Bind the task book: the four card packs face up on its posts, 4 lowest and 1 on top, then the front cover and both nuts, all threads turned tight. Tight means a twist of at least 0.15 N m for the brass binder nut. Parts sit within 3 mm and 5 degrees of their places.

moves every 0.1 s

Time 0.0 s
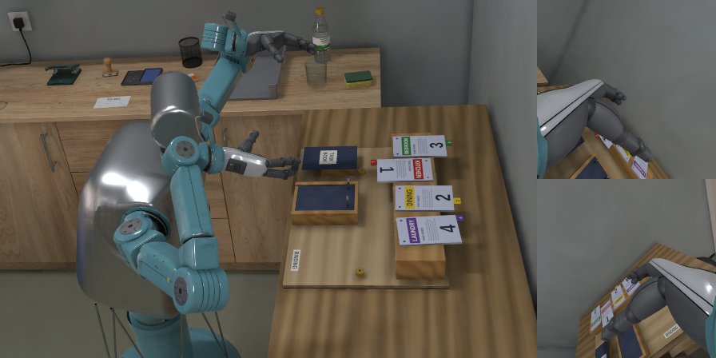C535 R483728600555520581573534441096t515488623i521606624m504606625e444756523 L498715691567517428429486431096t515512623i521394624m504394625e454748764

hold
B502500496
B506501484
B511502469
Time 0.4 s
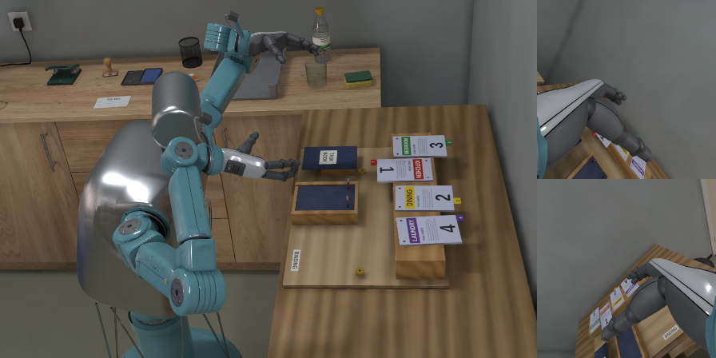C535 R483727597558520579571534439096t515488623i521606624m504606625e442756521 L501715687565516426427486433096t515512623i521394624m504394625e457748762

B516503454
B521503443
B524504434
B525504430
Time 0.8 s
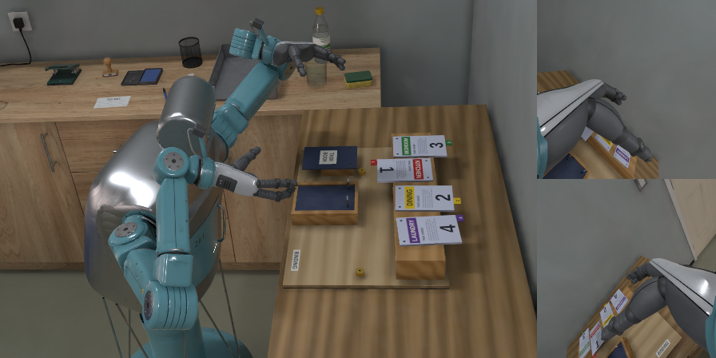C535 R482728579571520567559534427096t515488623i521606624m504606625e430756513 L516715664551517415416486447096t515512623i521394624m504394625e484748748

B525504429
B524503433
B522503439
B518503449
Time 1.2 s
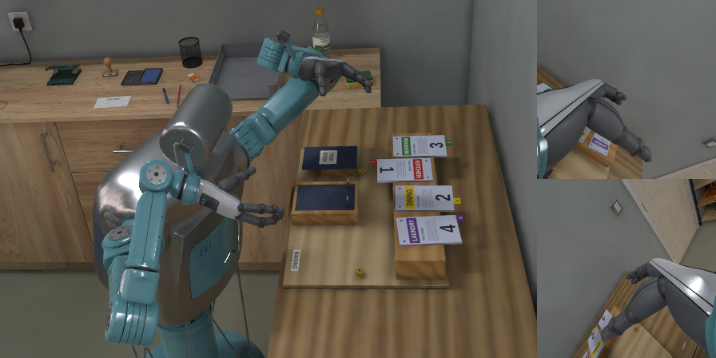C535 R477728559583520552544534417096t515488623i521606624m504606625e412756505 L527715637533517407407486465096t515512623i521394624m504394625e513748724

B514502462
B508501478
hold
hold
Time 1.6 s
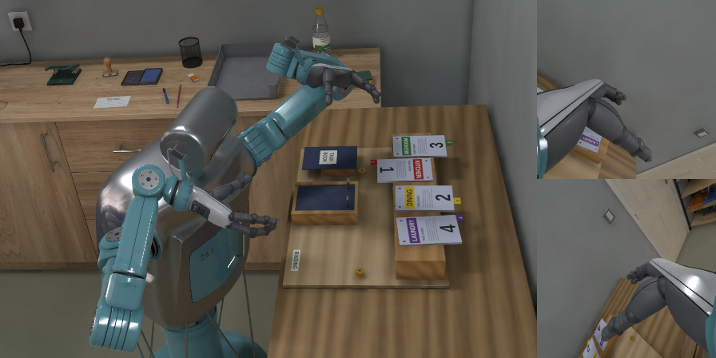C535 R475728554586520547539534415096t515488623i521606624m504606625e405756503 L529715628528517405406486470096t515512623i521394624m504394625e523748713

hold
hold
hold
hold
hold
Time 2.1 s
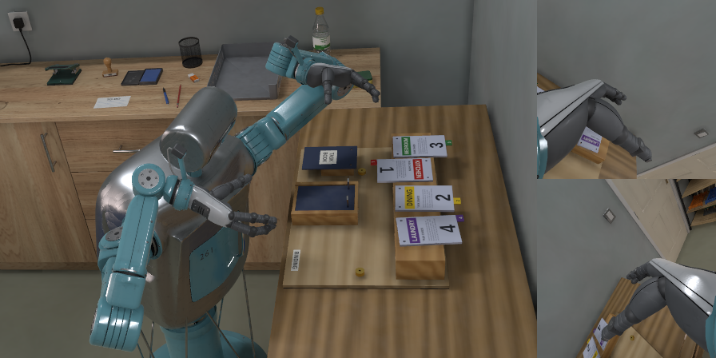C535 R475728554586520547539534415096t515488623i521606624m504606625e405756503 L529715629528517405406486470096t515512623i521394624m504394625e522748714

R500498500 L500498500
R499494501e499495501 L499494501e502496497
R498489501e497490502 L498489501e502492496
R498484501e495486503 L498484501e501488498
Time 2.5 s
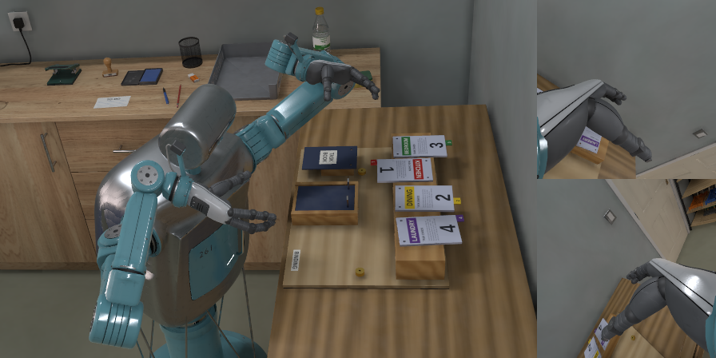C535 R475725555586520547539534415096t515488623i521606624m504606625e405754503 L528713629528516405406486470096t515512623i521394624m504394625e523746713

R499481500500500500500e495484504 L499480501e499484498
R500476501e496480505 L499476501500500499500e499481496
R499473501e496477506 L499473501e499480495
R500476500e495480505 L500477500e498481497
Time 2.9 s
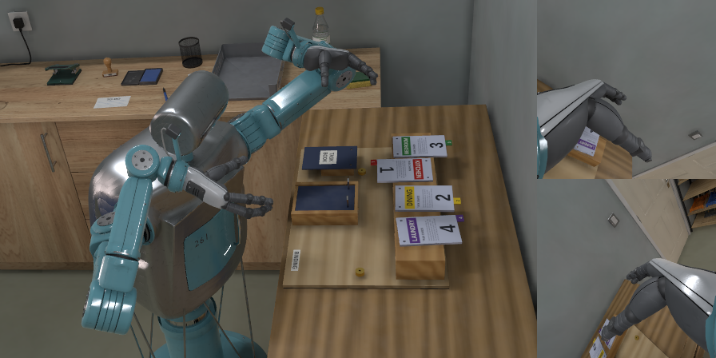C535 R474715555586520548539534415096t515488623i521606624m504606625e403746505 L528703629528516405405487470096t515512623i521394624m504394625e522739711

R500480500e494482504 L500480500e497482500
R500481500e494483504 L500481500e497482501
R499479500e494481504 L500479500e497481501
R500478500e494480504 L500478500e496480501
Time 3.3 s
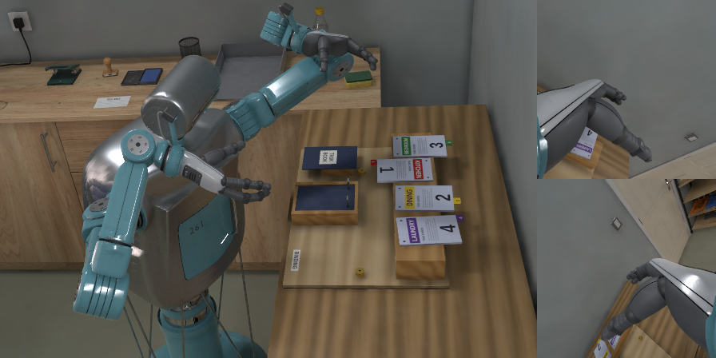C535 R474706555586520548540534415096t515488623i521606624m504606625e401738507 L528694629528516405405487470096t515512623i521394624m504394625e521731711

R500479500e495482504 L500479500e497481500
R500479499e495481504 L500479500e497481500
R500479500e495481504 L500479500e497481501
R500479500e495480504 L500479500e496480501
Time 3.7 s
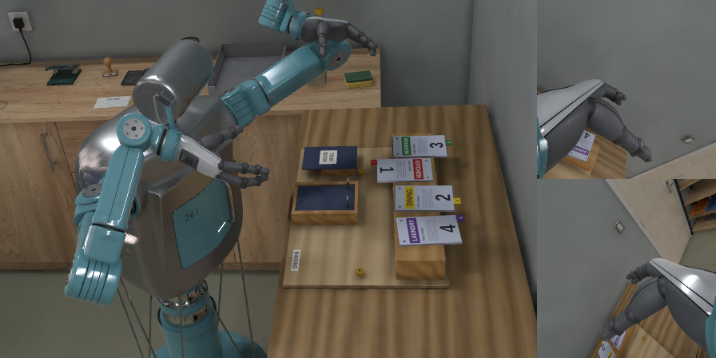C535 R474697555586520548539534415096t515488623i521606624m504606625e399729509 L528685630528516405405487470096t515512623i521394624m504394625e520723711

R501480500e495481504 L500479499e497481501
R501480499e495482503 L501481499e497481501
R500479499e495480503 L501479500e497481501
R500480500e496481503 L500480501e497481501
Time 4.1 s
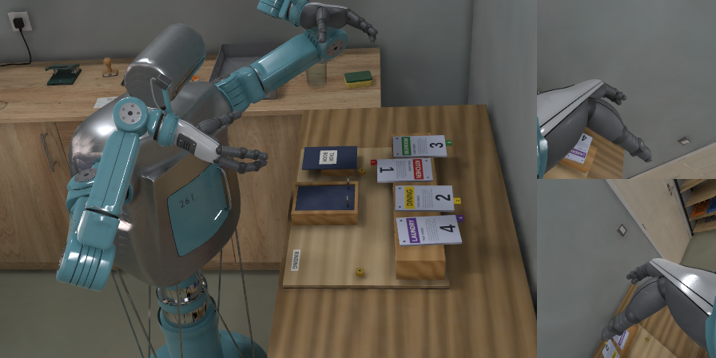C535 R474688555586520548539534415096t515488623i521606624m504606625e397721510 L528676629528516405405487470096t515512623i521394624m504394625e518715712

R500478500e496480504 L500478500e497480500
R501481500e496481503 L500481499e497481500
R500481500e496482503 L501482499e498482500
R500480500e496481503 L501480500e498481500
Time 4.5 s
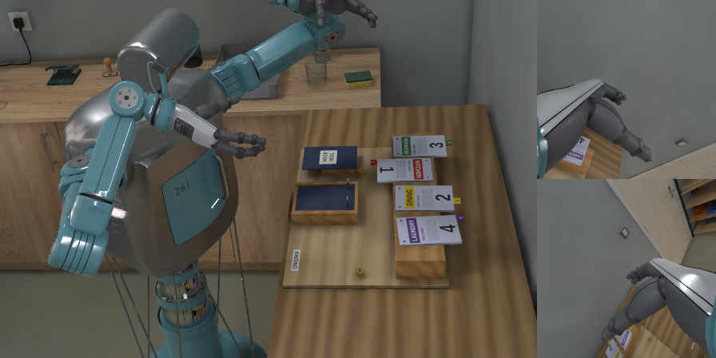C535 R475680555586520548539534415096t515488623i521606624m504606625e395713512 L528668629528516405406487470096t515512623i521394624m504394625e517707712

R500477500e497478503 L500477500e498479499
R501478499e496478503 L500477499e498478499
R501477499e497478503 L501477499e498478499
R501479499e497479503 L501478499500500501500e498479500
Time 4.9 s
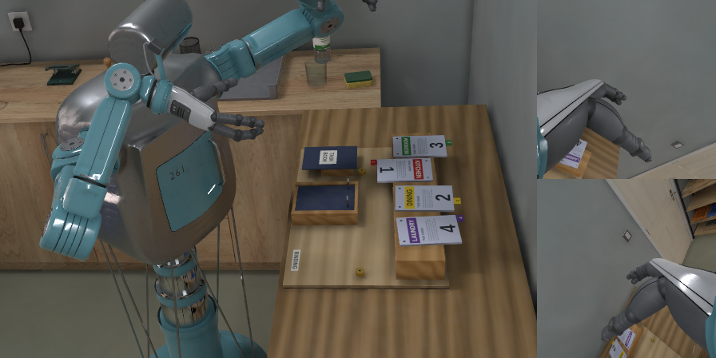C535 R475671555586520548539534415096t515488623i521606624m504606625e394704513 L528658629528516405406487470096t515512623i521394624m504394625e516698711

R501482500e496481502 L501482500e498481501
R501486499e495484501 L501487500e498485502
R501491499e496489501 L501491500
Re501496501 L501496499
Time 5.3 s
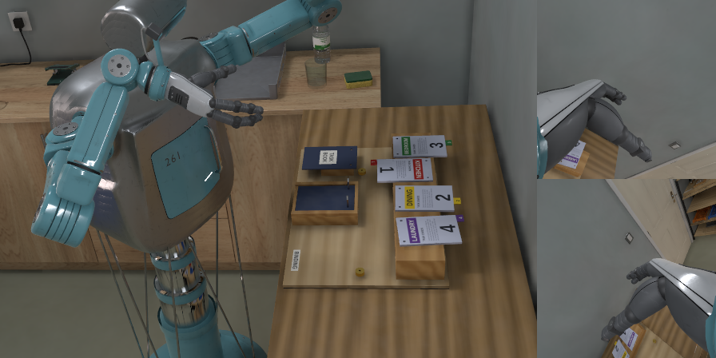C535 R475665555586520548539534415096t515488623i521606624m504606625e392697514 L528652629528517405406486470096t515512623i521394624m504394625e515692712

hold
hold
hold
hold
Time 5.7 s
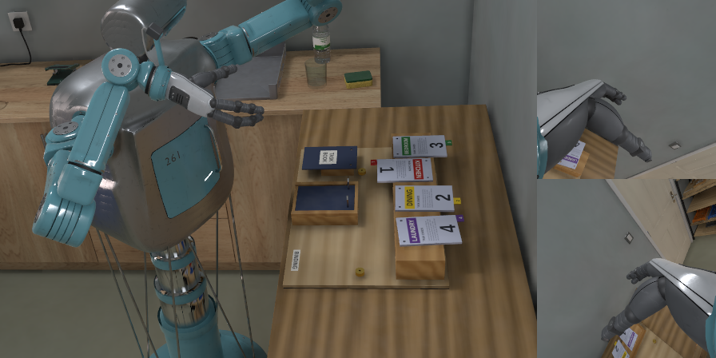C535 R475665554586520547539534415096t515488623i521606624m504606625e392698514 L529652628528517405406486470096t515512623i521394624m504394625e516691712

hold
hold
Le496495506
Le492491514
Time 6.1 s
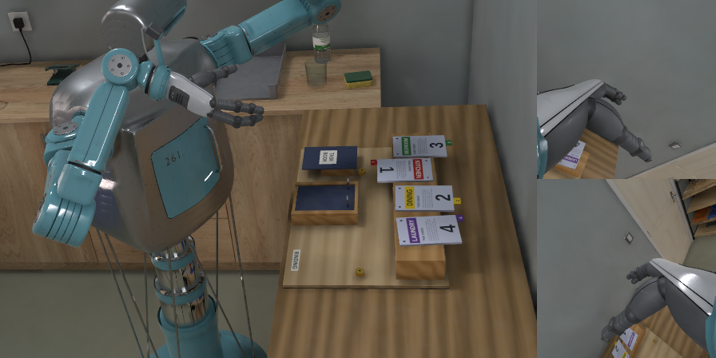C535 R475665554586520547539534415096t515488623i521606624m504606625e392698514 L529652628528517405406486470096t515512623i521394624m504394625e515691713

Le490489516
Le490489515
Le490490514
L499501498500501501500e492492511
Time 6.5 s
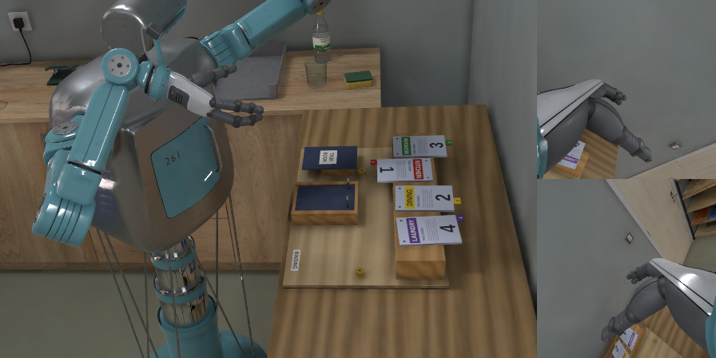C535 R475665554586520548539534415096t515488623i521606624m504606625e392698514 L529652628528517405406486470096t515512623i521394624m504394625e511686719

L497505494498503503500e496497505
R500499500 L494511486496508507500
L488519475493514513500
L482524467490519518500
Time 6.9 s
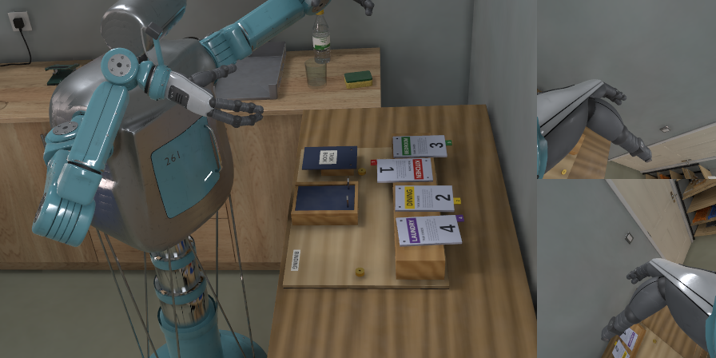C535 R475664554586520547539534415096t515488623i521606624m504606625e392698514 L524658621512512401405472485096t515512623i521394624m504394625e511687720

L477526463488521523500
L475523465486522526500
L475518469485521528500
L477513474485519528500
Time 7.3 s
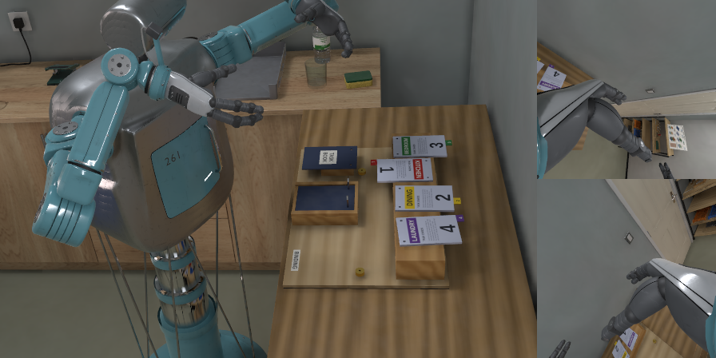C535 R475664554586520547539534415096t515488623i521606624m504606625e392698514 L513666607481489402423440521096t515512623i521394624m504394625e514694718

L479507478485518529500e504514497
L483503481484517530500
L488499485484515531500
L492497488485514532500
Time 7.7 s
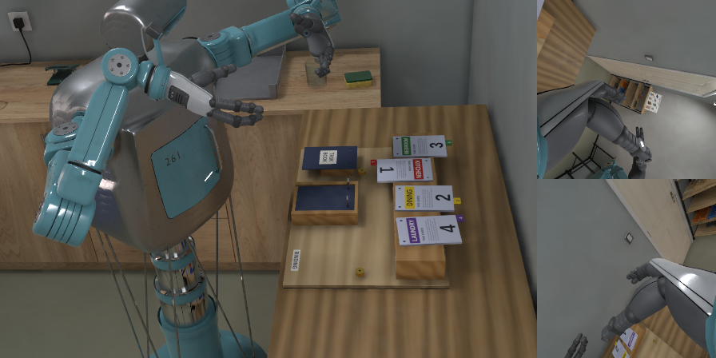C535 R475664554586520547539534415096t515488623i521606624m504606625e392698514 L506665599472457414463423551096t515512623i521394624m504394625e516701716

L497494491486513532500
L502492493486511532500
L507492494485510533500
L512491496485510533500
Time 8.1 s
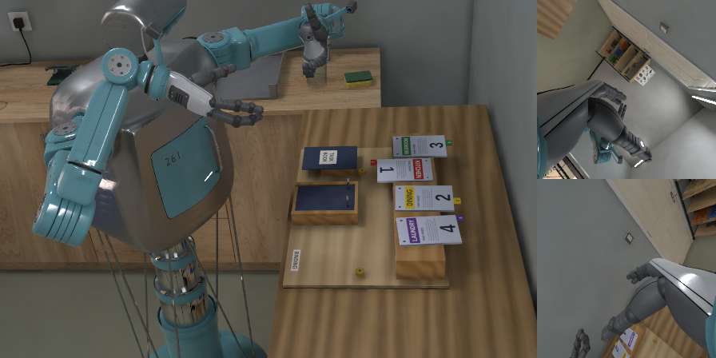C535 R475664554586520547539534415096t515488623i521606624m504606625e392698514 L508661597486429431509429570096t515512623i521394624m504394625e517708712

L519492497486509533500
L524493499486507534500
L529495500486506534500
L533498500486506534500
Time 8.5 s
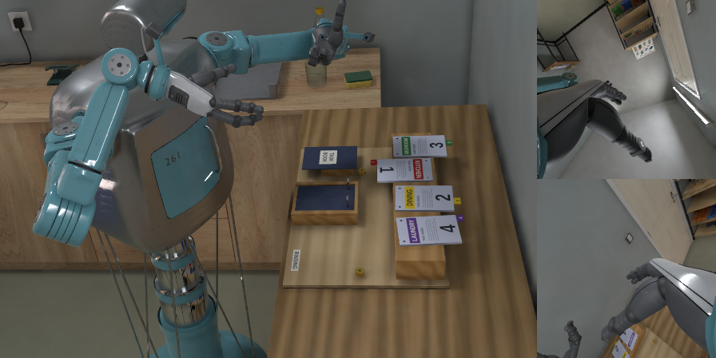C535 R475664554586520547539534415096t515488623i521606624m504606625e392698514 L520658598518417447545459579096t515512623i521394624m504394625e519718707

L538502501487505534500
L542505501487504535500
L545509502487503535500
L547514502487502535500
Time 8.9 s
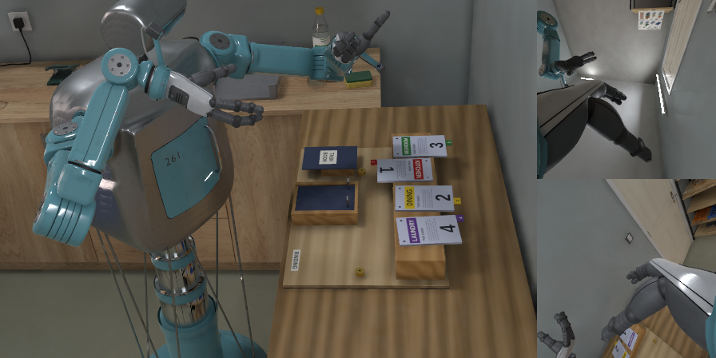C535 R475664554586520547539534415096t515488623i521606624m504606625e392698514 L540661599556427460560502580096t515512623i521394624m504394625e518730700

L549520502487501535500
L550524502487500534500
L549529502488499534500
L548533502488498533500
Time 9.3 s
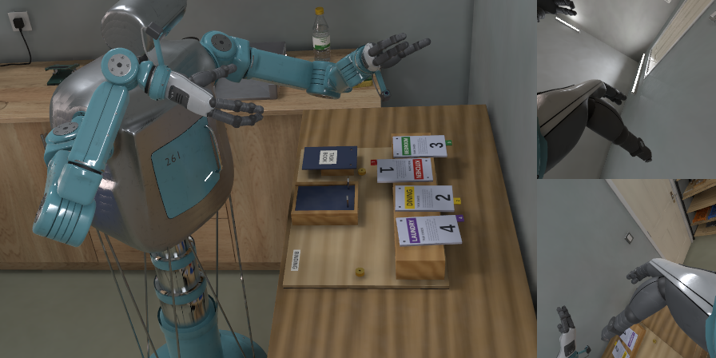C535 R475664554586520547539534415096t515488623i521606624m504606625e392698514 L559671600582452470551540576096t515512623i521394624m504394625e516738694

L545537502489498532500
L542540502489497531500
L539543503490496531500
L537546503491496530500e496507491
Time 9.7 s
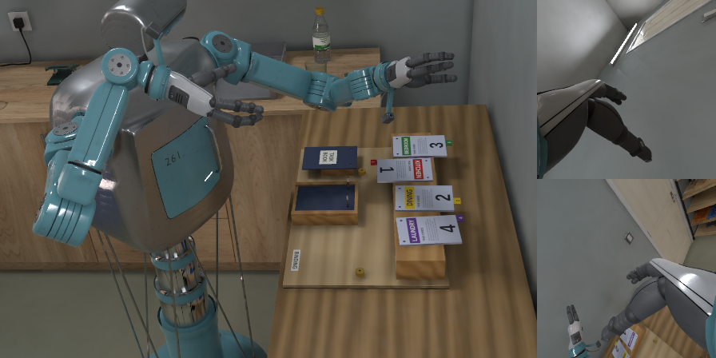C535 R475664554586520547539534415096t515488623i521606624m504606625e392698514 L580692602598495479518572567096t515512623i521394624m504394625e514744689

L534548503491495529500e497506491
L530550503492494529500
L526553503492493529500
L522554503492493529500
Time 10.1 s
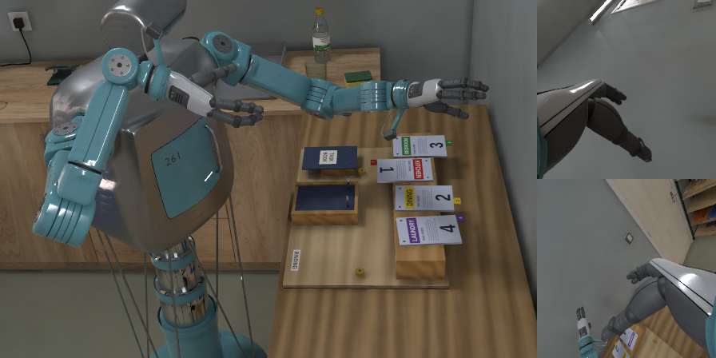C535 R475664554586520547539534415096t515488623i521606624m504606625e392698514 L592715604593533486480580557096t515512623i521394624m504394625e512747684

L518556503493492529500
L515556504494491528500
L511558504494491528500
L507559505495490529500e496503487
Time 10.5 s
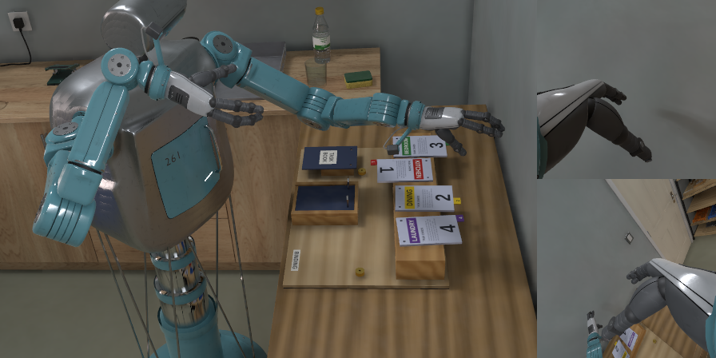C535 R475664554586520547539534415096t515488623i521606624m504606625e392698514 L597740606574567491443569545096t515512623i521394624m504394625e510750678

L503558505496490529500e497501486
L498558505496489529500e496501484
L493558505497488529500
L488557506498487529500
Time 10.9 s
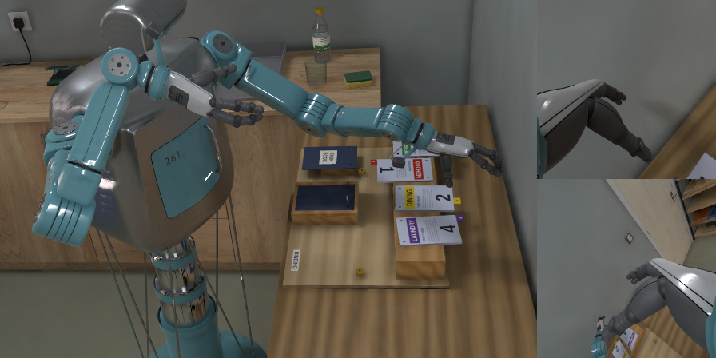C535 R475664554586520547539534415096t515488623i521606624m504606625e392698514 L594766608540591497413540529096t515512623i521394624m504394625e508751672

L483556506499486530500
L480554506500486530500
L477548505501486529500
L479537504501489523500
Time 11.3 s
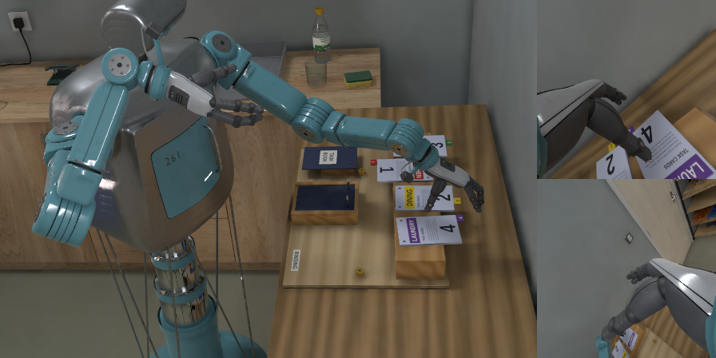C535 R475664554586520547539534415096t515488623i521606624m504606625e392698514 L585786610504600500401504512096t515512623i521394624m504394625e506750663

L487518502501494513500
L496505501
hold
hold
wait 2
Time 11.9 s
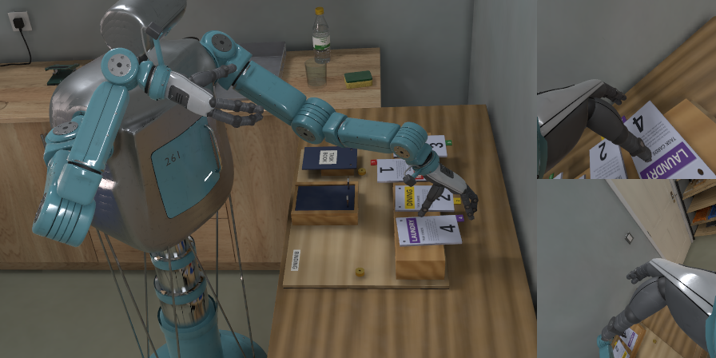C535 R475664554586520548539534415096t515488623i521606624m504606625e392698514 L581791611493600500401493507096t515512623i521394624m504394625e506749661

L496505501500498503500
L493510502501497507500
L494508501501497506500
L498502500500499502500
